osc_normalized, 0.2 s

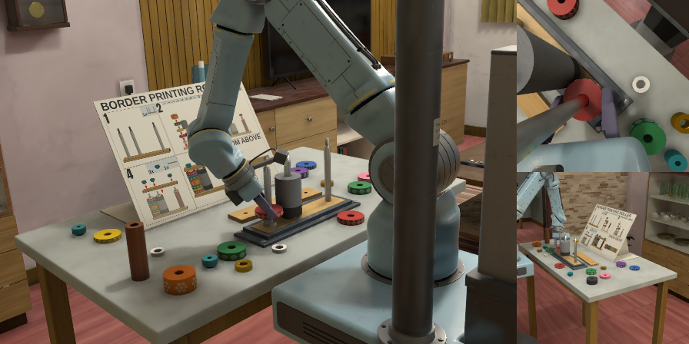R 379 21 59, -33 -47 -82, -82 57 0, 55. Base. Camera -436 779 489, 71 -64 -30, -68 -73 -5

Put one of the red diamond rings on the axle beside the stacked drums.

[0.000, 0.001, -0.071, -0.001, 0.006, 0.001, -0.43, 0.000, 0.000, 0.000]
